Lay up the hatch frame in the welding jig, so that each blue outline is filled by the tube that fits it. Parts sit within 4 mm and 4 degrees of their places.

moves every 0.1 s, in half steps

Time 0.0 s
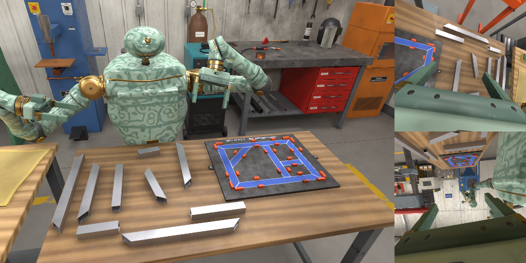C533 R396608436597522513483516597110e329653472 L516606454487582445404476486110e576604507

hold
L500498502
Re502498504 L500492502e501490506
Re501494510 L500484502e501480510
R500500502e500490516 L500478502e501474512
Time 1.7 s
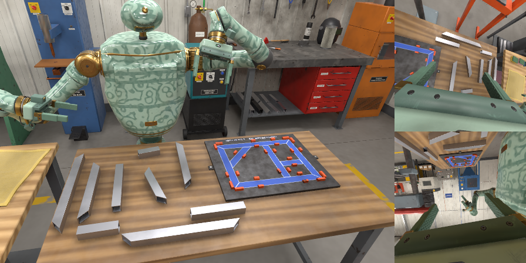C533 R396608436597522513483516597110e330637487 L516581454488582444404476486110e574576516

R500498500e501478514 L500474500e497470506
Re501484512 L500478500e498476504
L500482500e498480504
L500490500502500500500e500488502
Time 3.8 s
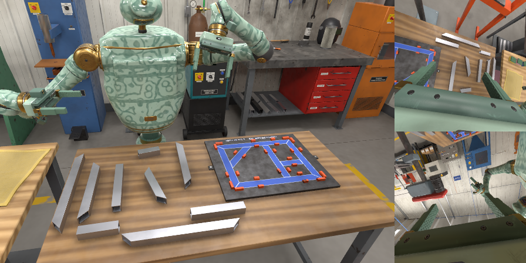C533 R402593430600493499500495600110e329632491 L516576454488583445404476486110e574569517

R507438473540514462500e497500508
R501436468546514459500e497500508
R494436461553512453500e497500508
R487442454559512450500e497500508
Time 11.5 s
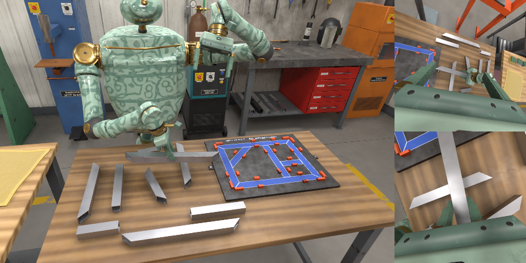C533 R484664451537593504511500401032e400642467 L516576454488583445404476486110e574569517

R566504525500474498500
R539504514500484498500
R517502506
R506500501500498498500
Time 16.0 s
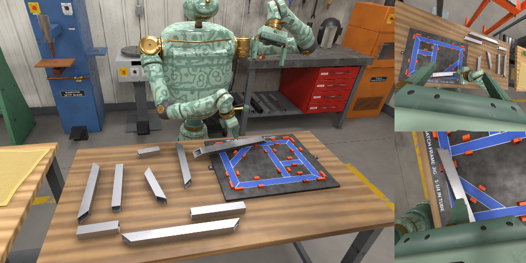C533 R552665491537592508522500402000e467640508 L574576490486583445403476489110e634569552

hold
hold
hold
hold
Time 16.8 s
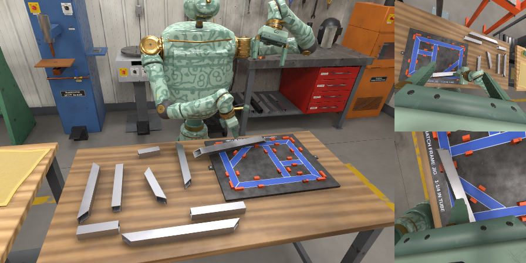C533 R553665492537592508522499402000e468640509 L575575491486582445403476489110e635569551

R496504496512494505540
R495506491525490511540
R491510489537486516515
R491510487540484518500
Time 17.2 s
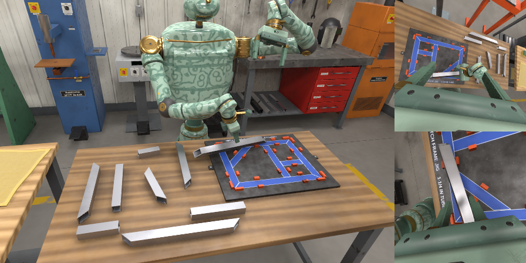C533 R552667491529592526528518406042e471635505 L574575491486582445403476489110e635569551

R491508485540484518500
R493504489531488513500
R494502495517494508500
hold
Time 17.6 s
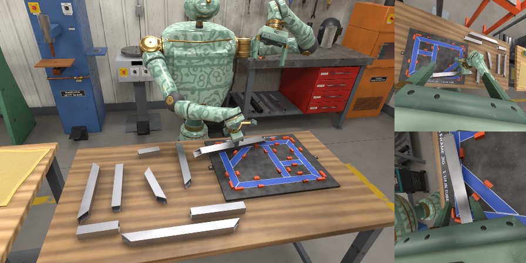C533 R550668488516586548533541415042e480625501 L575575491486582445403476489110e635569551

R498500500502500500500
R500500500500500500500
hold
hold
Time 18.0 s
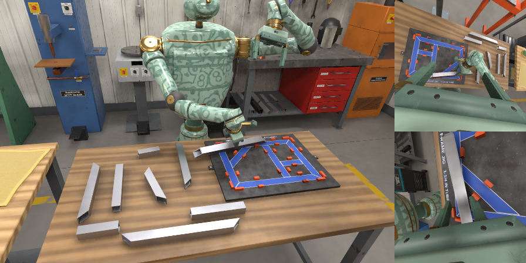C533 R550668488516586549533542415042e481624501 L575575491486582445403476489110e635569551

hold
hold
hold
R498508502
R496514504
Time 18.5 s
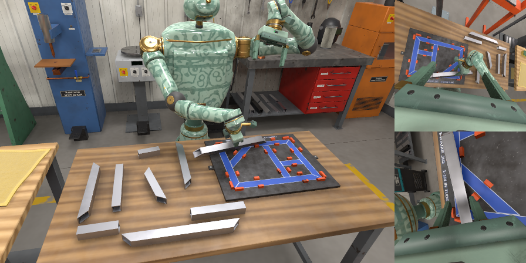C533 R550669488516586549533542415042e480625501 L575575491486582445403476489110e635569551

R495520508
R495524510
R495526510500498500500
R495524512
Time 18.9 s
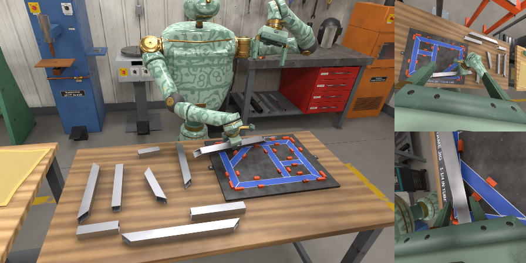C533 R549674490515586549533542416042e480627503 L575575491486582445403476489110e635569551

R497518508
R498512504
hold
R500502502
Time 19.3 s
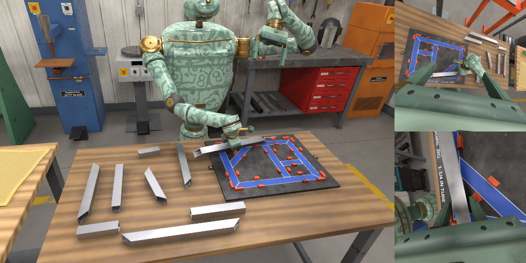C533 R549677491516586549534542416042e479629504 L575575491486582445403476489110e635569551

R500500502500500500460
R500500502500500500460
R498500500500500500466
hold
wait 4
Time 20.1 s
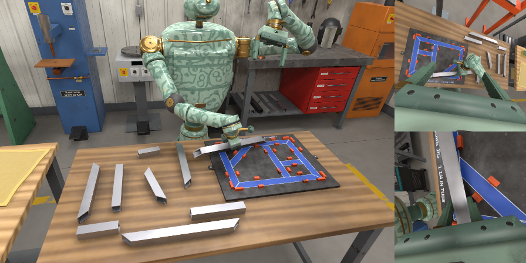C533 R549677491515586549534542416032e479629504 L575575491486582445403476489110e635569551

R500494500
R500486500
R500474500
R500464500
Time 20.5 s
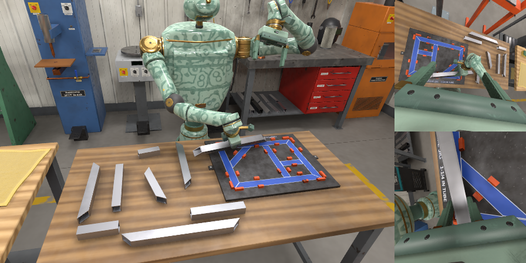C533 R549674491515586549533542416032e479628503 L575575491486582445403476489110e635569551

R500458496502506500500
R501460490506512501500
R504470478512526501500
R505478468518538502500
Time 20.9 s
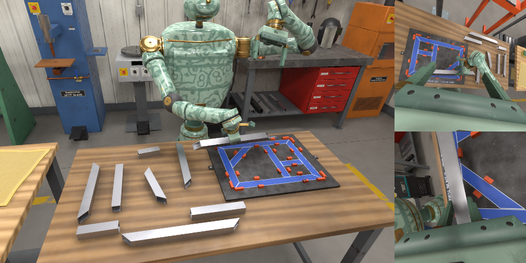C533 R549667488522583551521547414032e477626500 L575575491486582445403476489110e635569551

R504486458522548502500
R505494452522554502500
R507498450522556500500
R507498452521556496500
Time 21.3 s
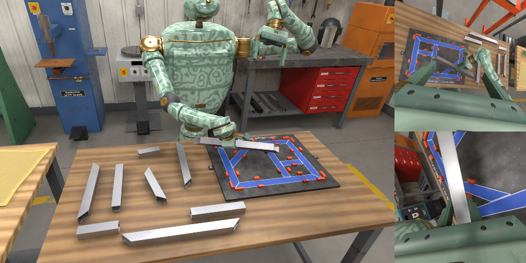C533 R551666478542575551487561422032e474625498 L575575491486582445403476489110e635569551

R505498452519556494500e473524507
R505498450519558492500
R505498452517558492500
R505498452515556489500
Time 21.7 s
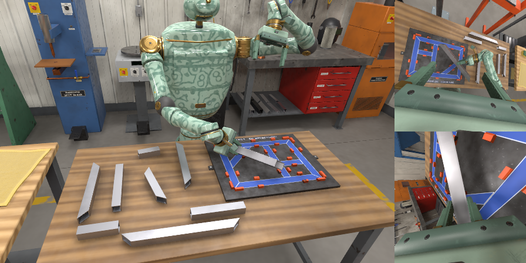C533 R552666467565566537461571442032e468631500 L575575491486582445403476489110e635569551

R505498452511556489500
R505498452511556489500
R505498456509554489500
R506498462505548488500
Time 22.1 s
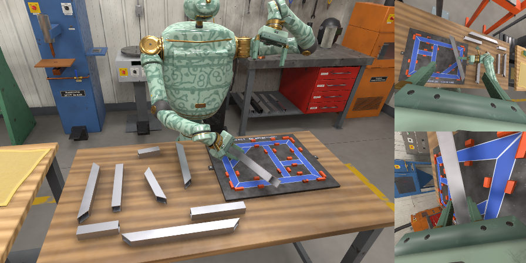C533 R554666457580559512448578467032e463638505 L575575491486582445403476489110e635569551

R505498470503538490500
R502498478503528494500
R501498488500516496500
R501496494500508498500
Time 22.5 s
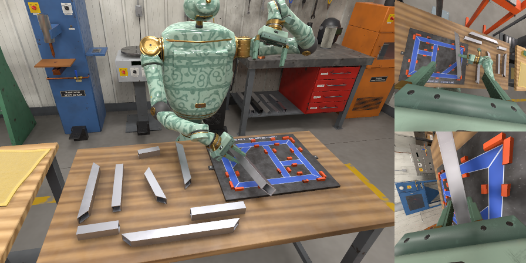C533 R554666453583555498446581477032e461642509 L575575491486582445403476489110e635569551

hold
hold
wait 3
R500496504
hold
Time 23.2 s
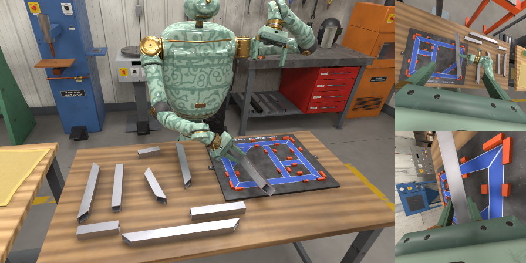C533 R554666453583556497445581478032e461642509 L575575491486582445403476489110e635569551

hold
hold
B499502499
R498498500498500498500 B498509499
B495519498
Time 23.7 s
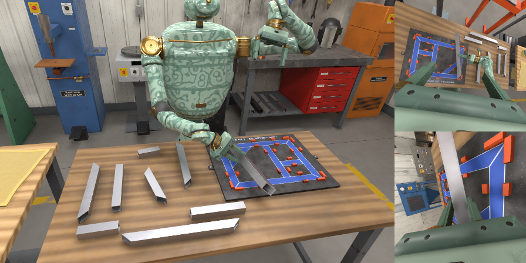C533 R556666454584555497446581478032e462642510 L576575491486582445403477489110e636569552

B493529497
R506496505500500500500 B491536496
B490539496
B490540495
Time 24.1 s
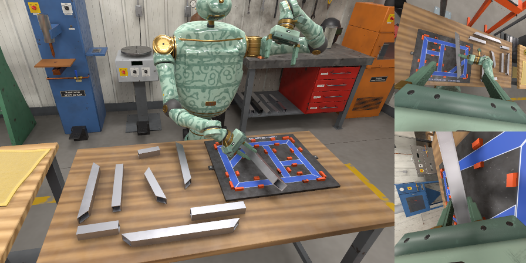C533 R569666460583555496445581478032e475642517 L590575498485582445403476491110e649569557

B491538495
B492534496
B493527498
B495518498
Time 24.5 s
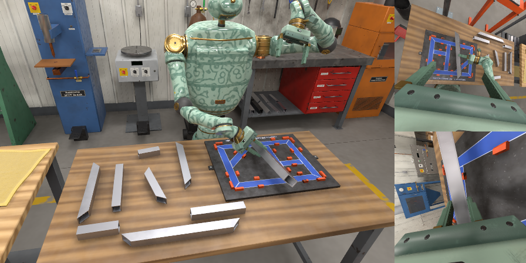C533 R581666466583555495445581479032e487642524 L602575503484582445403476492110e662569562

B498508499
hold
hold
hold
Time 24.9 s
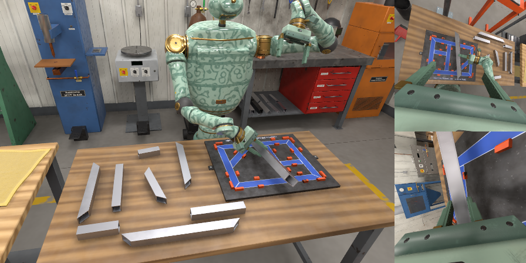C533 R581666466583555495445581479032e489642525 L602575503485582446403476492110e664569562

hold
hold
hold
hold
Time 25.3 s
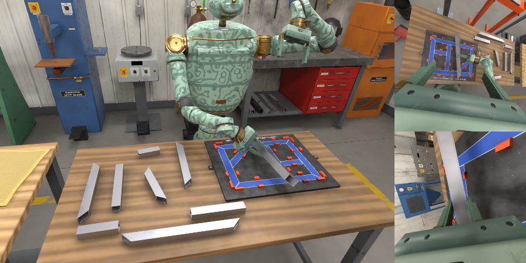C533 R581666466583555495445581479032e489642525 L602575503484582445403476492110e664569562

hold
hold
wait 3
R498502502
R498508504500500500500
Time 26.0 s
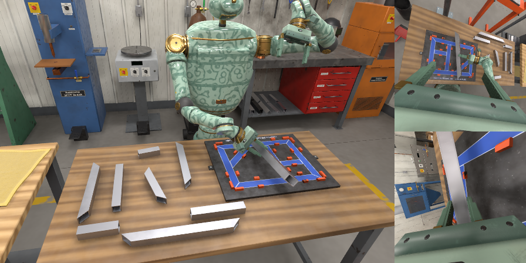C533 R581667466583555495445581479032e489642525 L602575503484582445403476492110e664569562

R496516504500500502500
R498520502
R498524502
R498524502
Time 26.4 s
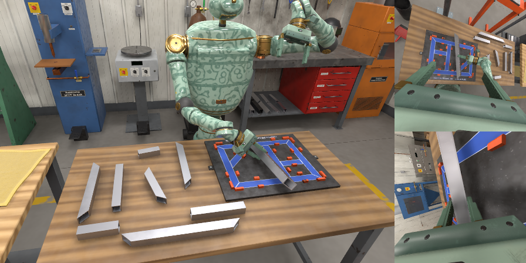C533 R580672466583556495444580479032e489643526 L602575503484582445403476492110e664569562

R498522502
R500518502
R500514502
R500508500
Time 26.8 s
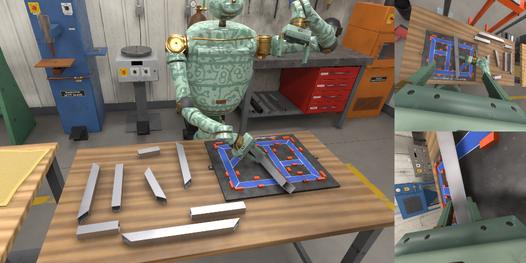C533 R580676467583556495444580479032e490643526 L602575503484582445403476492110e664569562

R500506500
R500504500
hold
R498500502
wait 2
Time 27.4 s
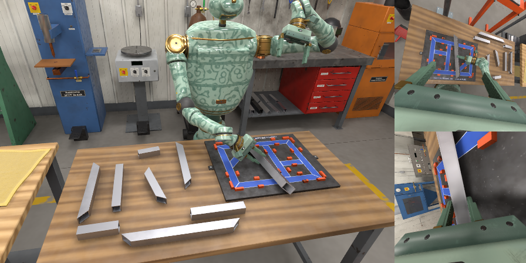C533 R581677466583556495445581479032e490643526 L602575503484582445403476492110e664569562

R498500502500500502510
R498500502500500502504
hold
R500500500
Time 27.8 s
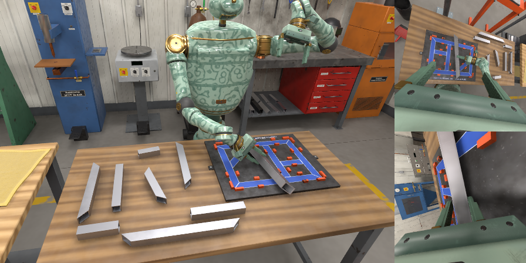C533 R580677467582556495444580479036e490643526 L602575503484582445403476492110e664569562

R500498500
R498496500
R494494499500500500504
R490492497
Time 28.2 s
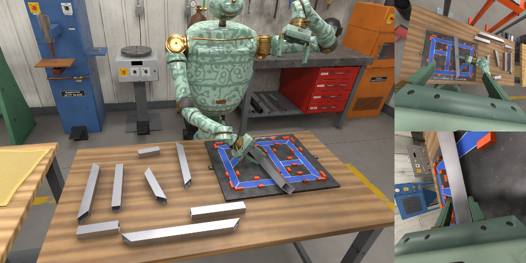C533 R580677466582556495444580479040e490643526 L602575503484582445403476492110e664569562

R488490497500500500506
R486486495
R484482498498500502506
R482474502495500510500
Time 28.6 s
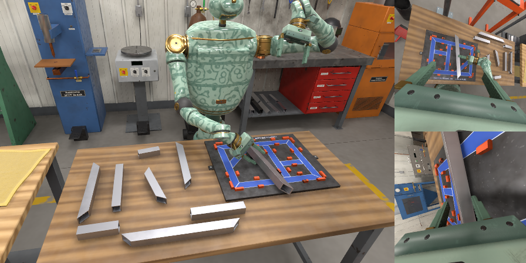C533 R577674465582557494443580478052e487643526 L602575503484582445403476492110e664569562

R482472514490500521500
R487468525485500533500
R492470535482500542500
R496472542479502550500
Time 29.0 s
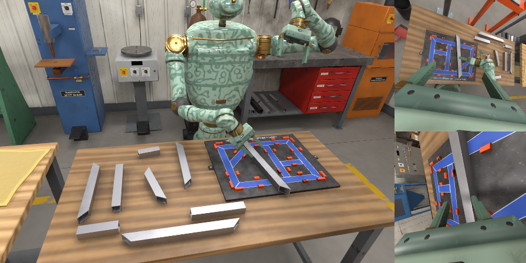C533 R574668470568573487427563471052e484643524 L602575503484582445403476492110e664569562

R498474542474502554500e533486489
R498476540474502558500
R497482532476502554500
R498486524477502548500
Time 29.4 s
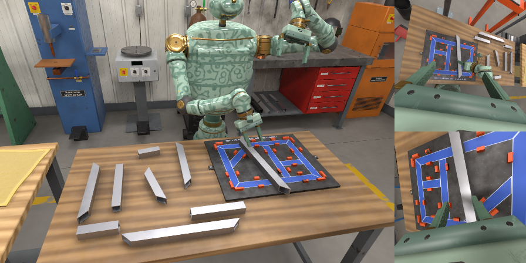C533 R573663478535589470409524465052e492640523 L602575504484582445403476492110e664569562

R498488516482502540500
R499492512487500529500
R497496506492500517500
R498498502
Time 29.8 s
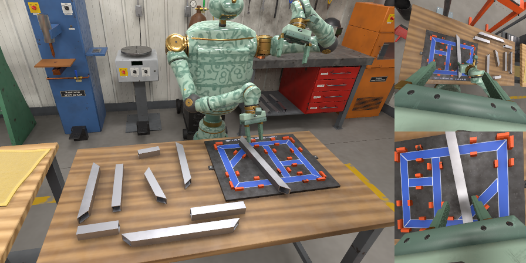C533 R573661480515591460406500465052e500637523 L602575504484582445403476492110e664569562

hold
hold
R500500502
hold
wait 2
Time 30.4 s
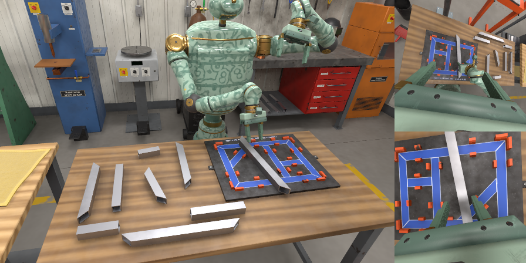C533 R573661480514591460406499465052e500637523 L602575503484582445403476492110e664569562

R501506492
R504516478
R508536461
R513550447500502498500
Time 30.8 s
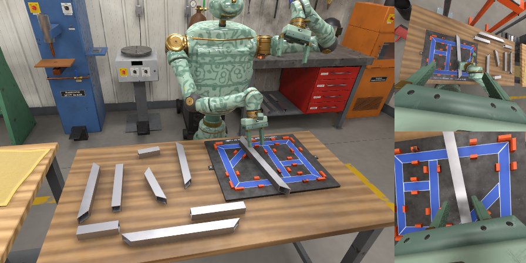C533 R574667474514591460406499465052e500635521 L602575504485582445403476492110e664569562

R518558442
R520554446500500498500
R514540461
R506522477
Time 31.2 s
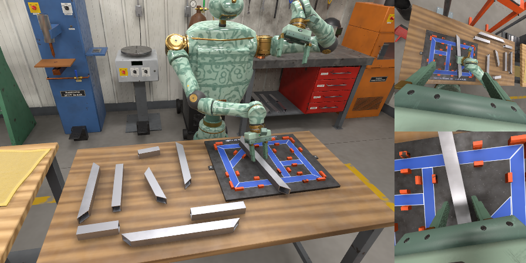C533 R578677464514591461406500465052e504630518 L602575503485582445403476492110e664569562

R503508490
R500502498
hold
R500500502500500500460
R500500500500500500460
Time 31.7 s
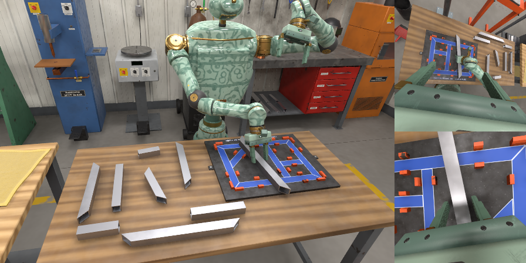C533 R578677463515591461406500465041e505629518 L602575503484582445403476492110e664569562

R500500500500500500460
hold
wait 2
R500488500
R500474500
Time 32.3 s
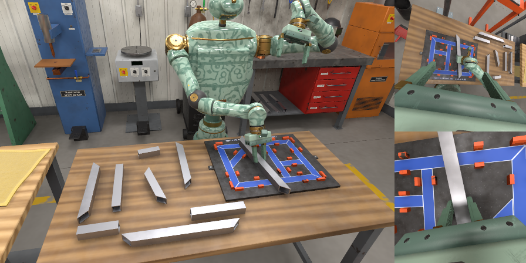C533 R578677463514591461406500465032e505629518 L602575503484582445403476492110e664569562

R500454500
R502440504498498498500
R501440508498488500500e489490487
R501448514500478500500
